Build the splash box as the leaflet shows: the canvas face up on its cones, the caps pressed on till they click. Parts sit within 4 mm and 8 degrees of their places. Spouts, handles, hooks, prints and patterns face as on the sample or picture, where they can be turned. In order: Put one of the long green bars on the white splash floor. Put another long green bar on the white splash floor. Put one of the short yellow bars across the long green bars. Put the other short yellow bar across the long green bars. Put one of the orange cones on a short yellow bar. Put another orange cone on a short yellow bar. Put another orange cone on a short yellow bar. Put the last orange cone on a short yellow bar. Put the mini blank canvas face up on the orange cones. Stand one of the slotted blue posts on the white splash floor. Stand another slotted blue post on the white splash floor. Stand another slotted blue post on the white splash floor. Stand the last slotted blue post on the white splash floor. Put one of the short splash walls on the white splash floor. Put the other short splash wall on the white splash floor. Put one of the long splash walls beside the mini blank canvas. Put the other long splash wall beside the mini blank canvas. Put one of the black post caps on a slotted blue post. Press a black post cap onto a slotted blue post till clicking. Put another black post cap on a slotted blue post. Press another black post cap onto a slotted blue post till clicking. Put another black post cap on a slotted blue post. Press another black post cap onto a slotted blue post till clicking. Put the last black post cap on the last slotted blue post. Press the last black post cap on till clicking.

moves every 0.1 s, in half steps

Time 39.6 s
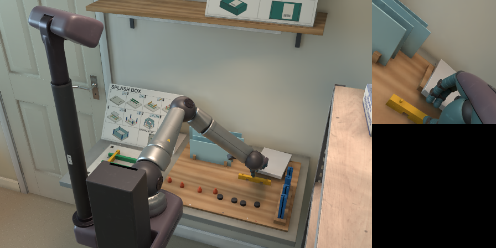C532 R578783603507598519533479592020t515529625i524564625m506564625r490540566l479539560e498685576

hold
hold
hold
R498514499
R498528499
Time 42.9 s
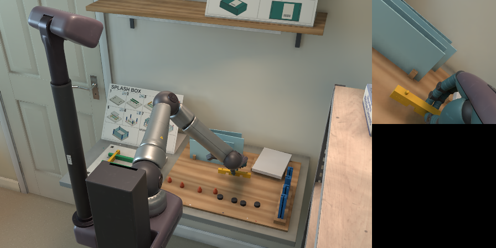C532 R552784608506598520528479594008t515535624i524558625m507558625r490543556l478541551e482681579

R335486521497470501500e396462499
R334488523499464502500e400468494
R334488523497454501500e410470489
R336488524497448501500e414474486
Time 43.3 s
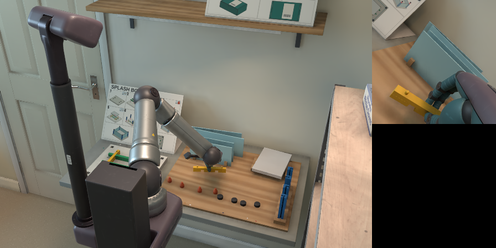C532 R524782612502598520507480598008t515535624i524558625m507558625r490543556l478541551e465675579

R343488522497442501500e427478484
R350490520497438501500e435482485
R362490518497436501500e446486485
R371490517498434499500e450490486
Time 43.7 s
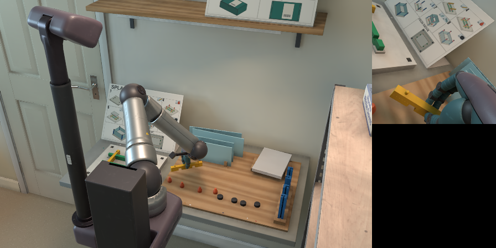C532 R498780616495598518472482594008t515535624i524558625m507558625r490543556l478541551e453672576

R377490517498434499500e454496487
R381490517498434499500e457498489
R385490518497436501500e459500489
R386492516498436499500e462502488
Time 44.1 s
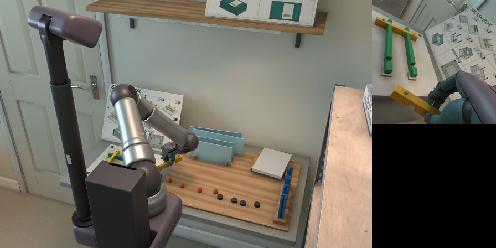C532 R478779619490599513439483577008t515535624i524558625m507558625r490543556l478541551e445671574

R386492516498436499500e460504488
R384494515498436499500e457510489
R386496516498440499500e457512489
R393500514500448500500e459514489
